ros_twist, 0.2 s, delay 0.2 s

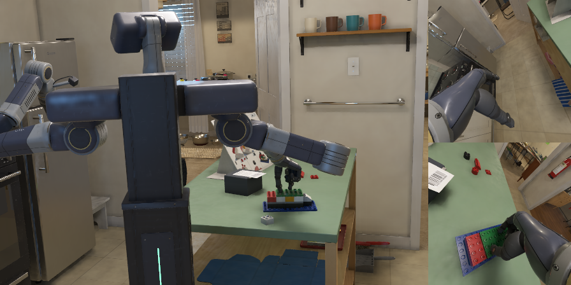R 419 -409 875, 3 3 -100, 61 -79 -1, 20, tips 16 22 124, 15 71 125, 6 43 74, -9 40 66, -22 39 60. L 413 378 1136, 0 0 -100, -100 0 0, 96, tips 15 12 123, 21 -106 124, 4 -106 125, -13 -107 122, -28 -104 102. Base. Camera -1358 -135 1426, 98 -1 -20, -2 -100 -5

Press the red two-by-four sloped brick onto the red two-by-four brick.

right_twist: {linear: {x: 0.026, y: -0.009, z: 0.033}, angular: {x: 0.00, y: 0.00, z: 0.00}}
right_gripper: {position: 0.020}
right_thumb: {thumb_x: 0.000, thumb_y: 0.000, thumb_z: 0.000}
right_index: {index_x: 0.000, index_y: 0.000, index_z: 0.000}
right_middle: {middle_x: 0.000, middle_y: 0.000, middle_z: 0.000}
right_ring: {ring_x: 0.000, ring_y: 0.000, ring_z: 0.000}
right_little: {little_x: 0.000, little_y: 0.000, little_z: 0.000}
left_twist: {linear: {x: 0.000, y: 0.000, z: 0.000}, angular: {x: 0.00, y: 0.00, z: 0.00}}
left_gripper: {position: 0.096}
left_thumb: {thumb_x: 0.000, thumb_y: 0.000, thumb_z: 0.000}
left_index: {index_x: 0.000, index_y: 0.000, index_z: 0.000}
left_middle: {middle_x: 0.000, middle_y: 0.000, middle_z: 0.000}
left_ring: {ring_x: 0.000, ring_y: 0.000, ring_z: 0.000}
left_little: {little_x: 0.000, little_y: 0.000, little_z: 0.000}
cmd_vel: {linear: {x: 0.000, y: 0.000}, angular: {z: 0.00}}
